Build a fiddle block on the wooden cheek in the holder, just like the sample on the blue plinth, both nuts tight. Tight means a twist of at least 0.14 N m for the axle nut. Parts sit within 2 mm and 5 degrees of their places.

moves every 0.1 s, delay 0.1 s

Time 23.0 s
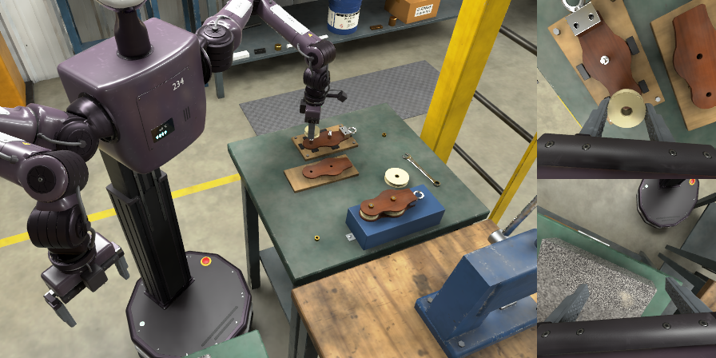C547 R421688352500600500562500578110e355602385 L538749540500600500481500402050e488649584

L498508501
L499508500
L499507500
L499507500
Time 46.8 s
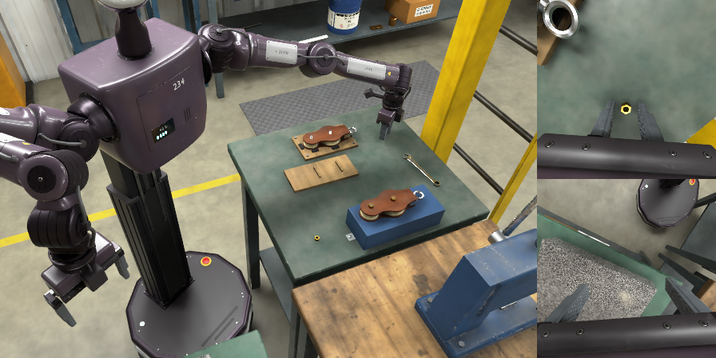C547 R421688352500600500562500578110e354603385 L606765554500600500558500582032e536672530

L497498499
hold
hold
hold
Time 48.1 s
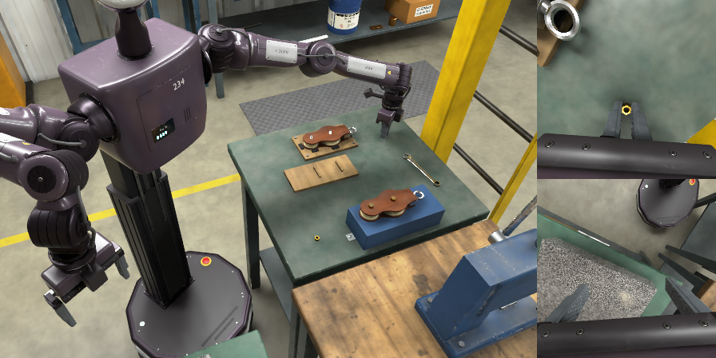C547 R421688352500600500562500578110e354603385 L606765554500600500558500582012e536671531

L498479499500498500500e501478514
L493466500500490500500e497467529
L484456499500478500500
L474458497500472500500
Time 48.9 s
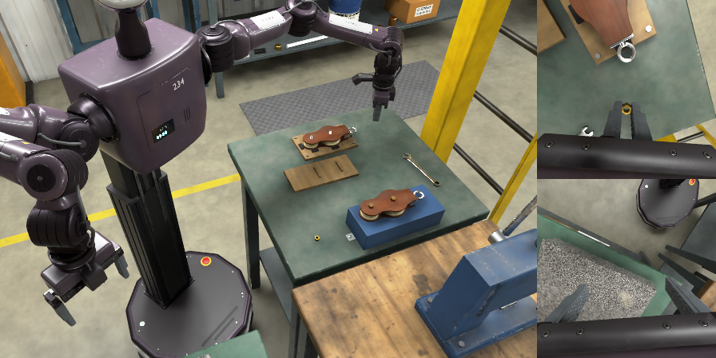C547 R421688352500600500562500578110e354603385 L592743553501600500513500599012e522654562

L442499492499466501500
L442500492499467501500
L449502493499471501500
L458504495499476501500
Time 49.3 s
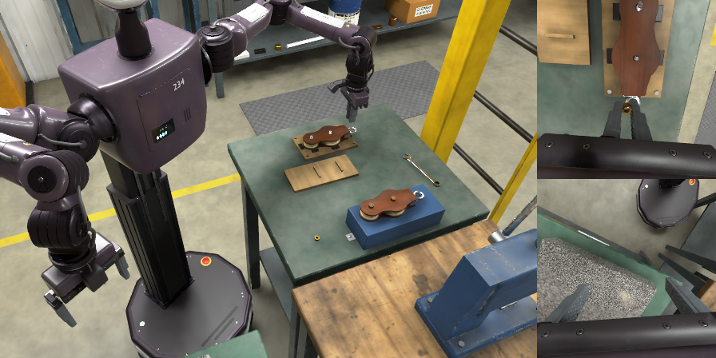C547 R421688352500600500562500578110e354603385 L569742549501600501464500593012e504653577

L470507496499482501500
L482509497500489501500
L491508499500494501500
L496504500
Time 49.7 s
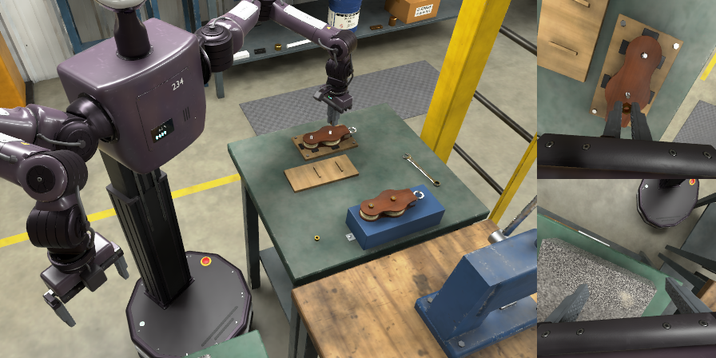C547 R421688352500600500562500578110e355603385 L556745547500600500439500580012e496653582

hold
hold
hold
hold
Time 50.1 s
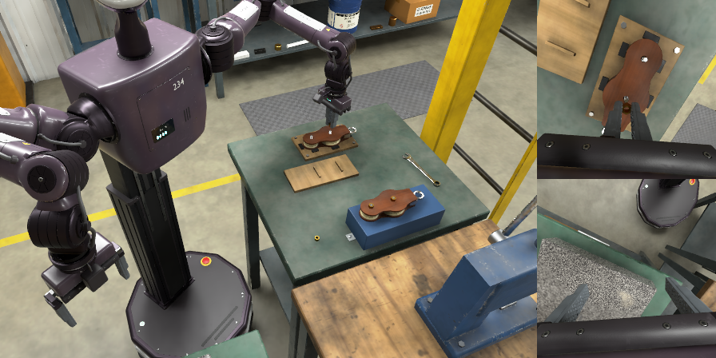C547 R421688352500600500562500578110e354603385 L555746547500600500438500578012e495653582

hold
L500499500
hold
hold
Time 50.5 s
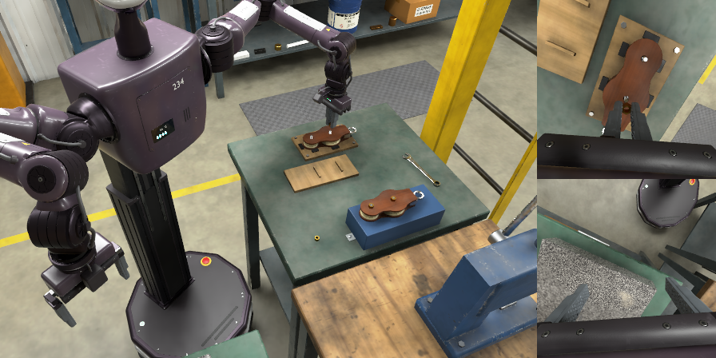C547 R421688352500600500562500578110e355603385 L555746547500600500438500578012e495653582

L499500500
L499505500
L498510500
L499510500
L499507500
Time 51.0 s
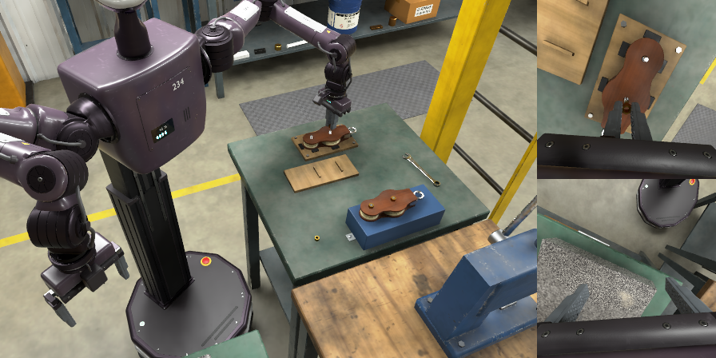C547 R421688352500600500562500578110e354603385 L555748547500600500438500578012e496653581

L499505500
L498503501
L498502501
L499501500
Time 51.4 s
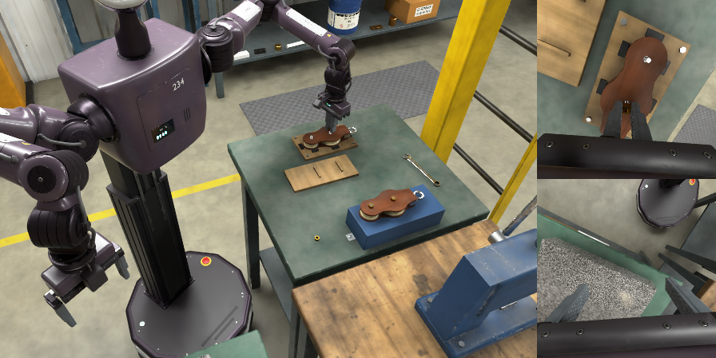C547 R421688352500600500562500578110e354603385 L555751547500600500438500578012e497653581

L499501500
L499502500
L499502500
L499501500
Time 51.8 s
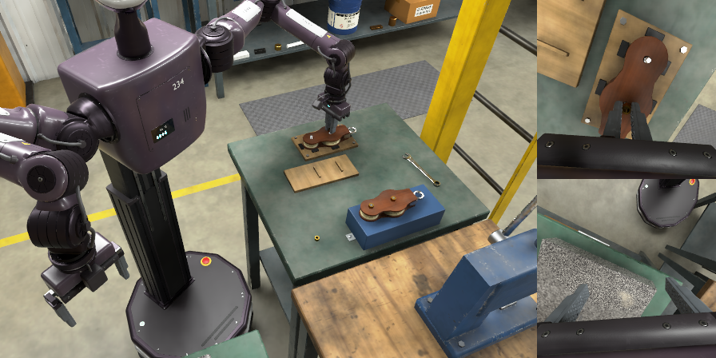C547 R421688352500600500562500578110e354603385 L555752547500600500438500578012e497653581

hold
L499501500
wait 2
L499501500500524499500
L499501500500549499500e502499500
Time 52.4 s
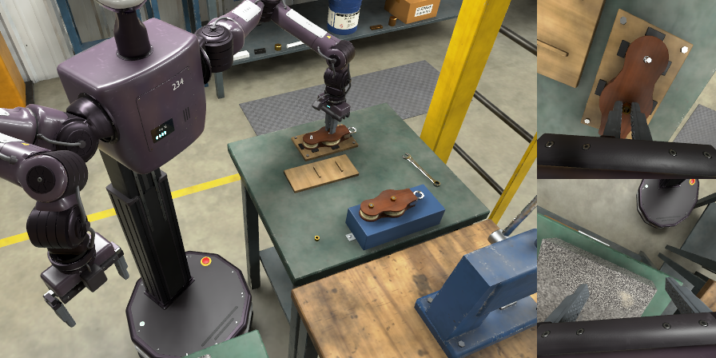C547 R421688352500600500562500578110e355603385 L555753547500600500438500578012e498653581

L499501500500557500500
L499501500500557500500
L499501500500558500500e503498499
L499501500500558500500
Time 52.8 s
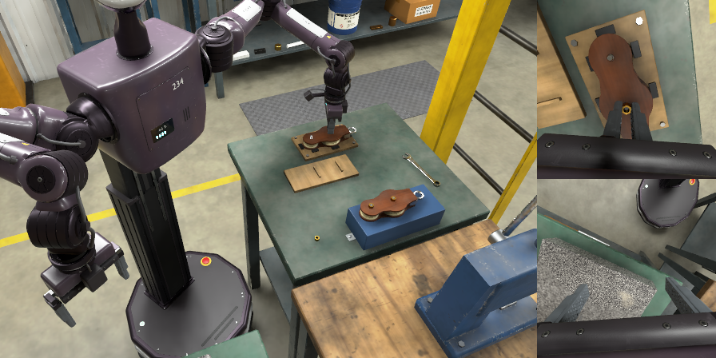C547 R421688352500600500562500578110e355603385 L555753547500600500523500597012e498651580

L499501500500557500500
L499501500500558500500
L499501500500558500500e501500501
L499501500500557499500
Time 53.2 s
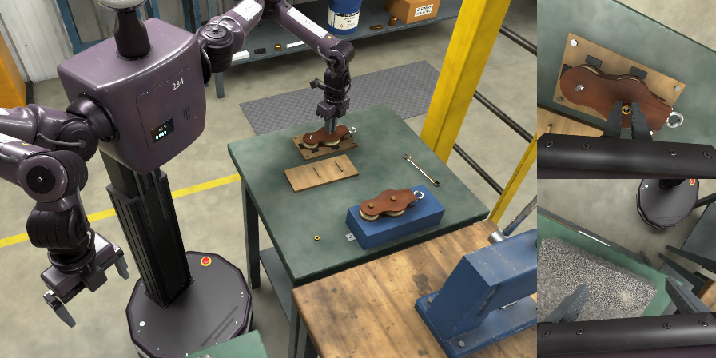C547 R421688352500600500562500578110e355603385 L555753547500600500584500554012e499650580

L499501500500557500500
L499501500500558500500
L499501500500558500500
L499501500500557500500e502499499
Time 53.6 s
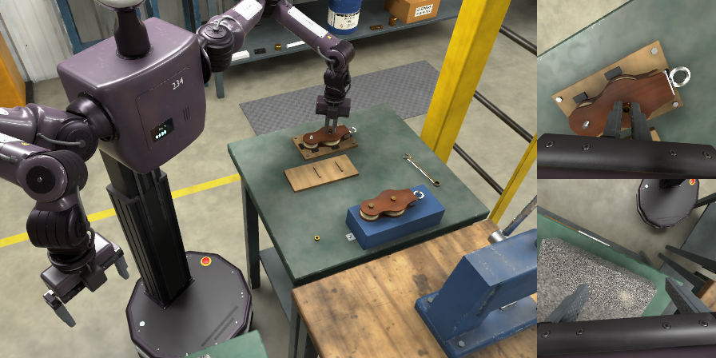C547 R421688352500600500562500578110e355603385 L555753547500600500595500470012e499649580

L499501500500558500500
L499501500500558500500
L499501500500558500500
L500501500500557500500e502499499
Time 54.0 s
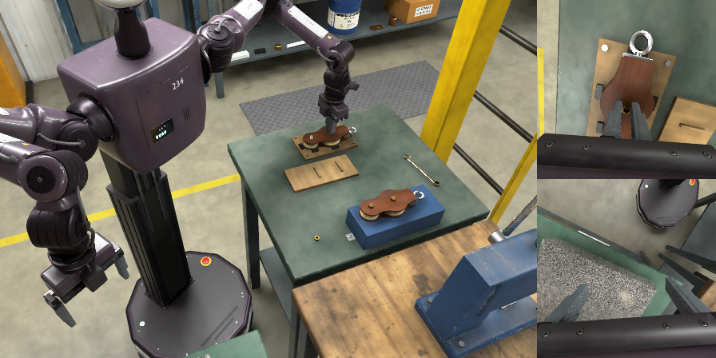C547 R421688352500600500562500578110e355603385 L555753547500600500538500408012e500647579

L500501500499557500500
L500501500499558500500
L499501500500558500500
L499501500500557500500e499500501
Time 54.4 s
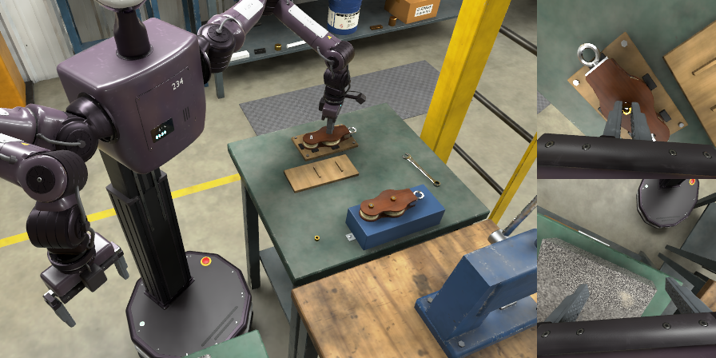C547 R421688352500600500562500578110e355603385 L555753547500600500454500411012e500646579

L499501500500558500500
L499501500500556500500
L499501500499547500500
L499501500500536500510
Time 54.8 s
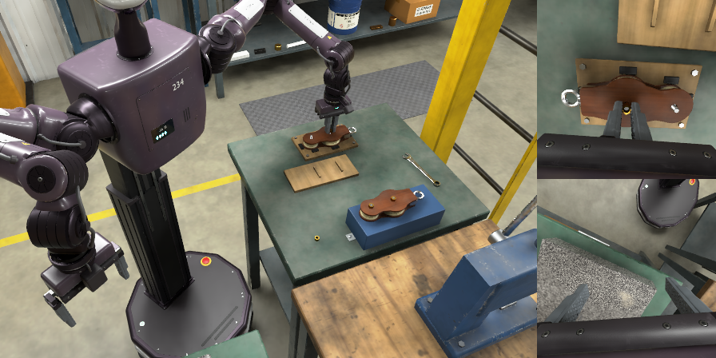C547 R421688352500600500562500578110e355603385 L555753547500600500403500477012e500645579

L499501500500521500500
hold
hold
L499499500
